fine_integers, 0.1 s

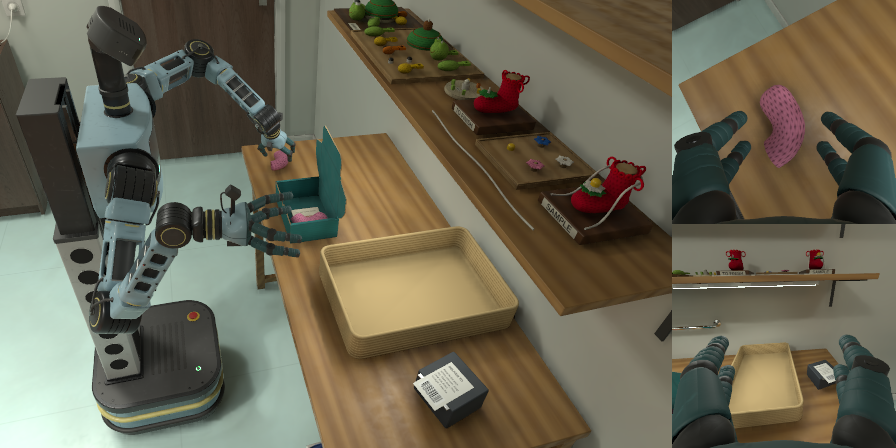R 382 -484 406, 99 -9 -7, -9 -100 -1, 112, tips 19 -66 131, 19 66 131, -19 66 131, -19 -66 131. L 515 307 63, 26 42 -87, 85 -52 0, 77, tips 19 46 131, 19 -46 131, -19 -46 131, -19 46 131. Base. Camera 211 -1249 1070, 25 72 -64, 96 -28 7
38169,-48429,40556,22590,-1142,21030,11170,1858,-6586,13115,1857,6569,13122,-1857,6569,13122,-1857,-6571,13121,51473,30680,6273,-24531,-13787,-6518,7655,1857,4644,13107,1857,-4631,13106,-1857,-4602,13076,-1857,4607,13086,0,0,0

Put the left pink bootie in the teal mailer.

38189,-48369,40579,22574,-1139,21032,11170,1858,-6583,13117,1857,6567,13123,-1857,6567,13123,-1857,-6567,13123,52018,31809,3016,-24616,-13702,-6557,7730,1857,4698,13104,1857,-4666,13104,-1857,-4553,13079,-1857,4642,13084,-1,-1,0
